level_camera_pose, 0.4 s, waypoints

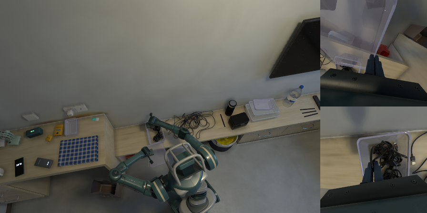R -218 1892 875, -16 97 15, 93 10 34, 5. L -231 1806 559, -4 99 14, -96 0 -29, 1. Base. Camera 1998, -6 86 50, 100 7 0
R445973469484597515593510534005 L442951390496599514404500471001 B500500500

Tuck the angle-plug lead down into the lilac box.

R446973469483597515593510534000 L442951390496599515404500471000
